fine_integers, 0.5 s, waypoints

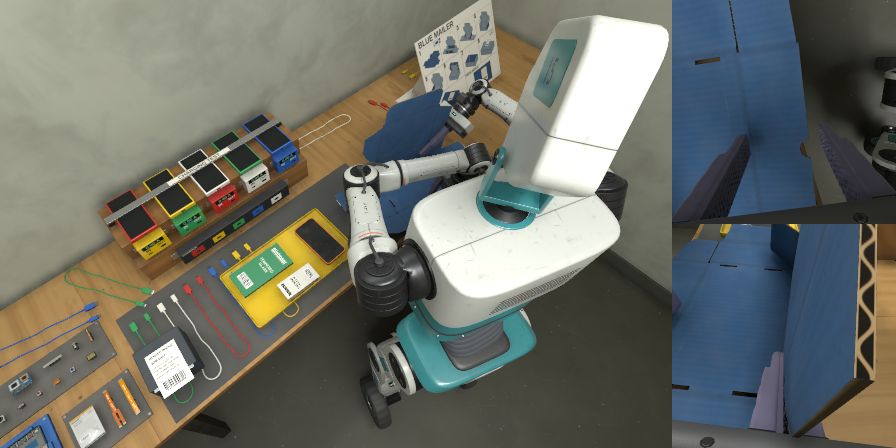R 548 -182 47, -15 80 -58, 99 16 -3, 3. L 345 -139 38, 18 4 -98, -97 -16 -19, 75. Base. Camera -178 416 1049, 49 -19 -85, -38 -93 -1
54781,-18172,4702,-14976,-17345,-7391,262,34462,-13857,3836,-22729,19327,-1657,7473,0,0,0

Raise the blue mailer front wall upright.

54806,-17745,3796,-15616,-18083,-6825,0,36418,-13855,2891,-22724,19535,-1712,7473,6,4,2
